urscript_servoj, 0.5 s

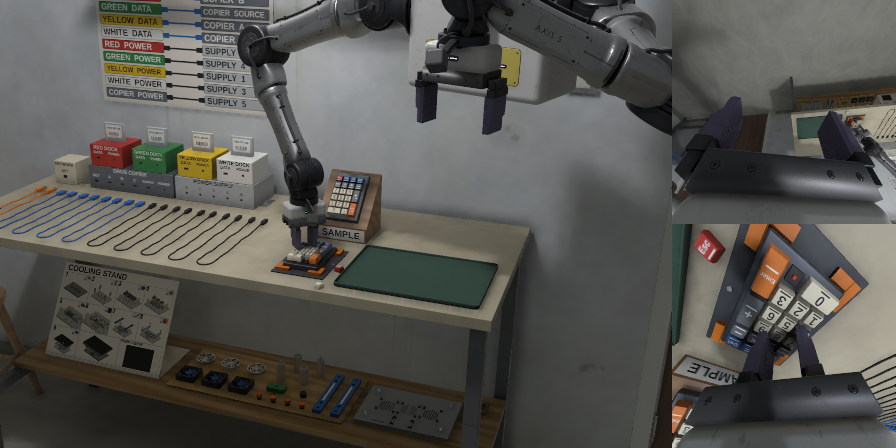R joints 1 76 -83 111 13 -36 15, 89 -429 49, 0 0 -100, 89 -46 0, 30. L joints 77 41 -58 102 85 -115 57, 523 225 537, 0 0 -100, 0 -100 0, 94. Torso joints 587. Base. Camera 1516 783 800, -74 -58 -35, -62 79 1
servoj([0.0154, 1.3216, -1.4473, 1.9346, 0.2346, -0.6270, 0.2562]) # right
rq_move(174) # right
servoj([1.3480, 0.7089, -1.0095, 1.7788, 1.4801, -2.0081, 1.0018]) # left
rq_move(0) # left
set_torso([0.587])
set_base([0.000, 0.000, 0.0000])

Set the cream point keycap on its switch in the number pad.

servoj([0.0562, 1.3262, -1.4438, 2.0140, 0.2690, -0.6831, 0.1753]) # right
rq_move(197) # right
servoj([1.3493, 0.7089, -1.0092, 1.7779, 1.4808, -2.0092, 1.0014]) # left
set_base([0.000, 0.000, -0.0002])
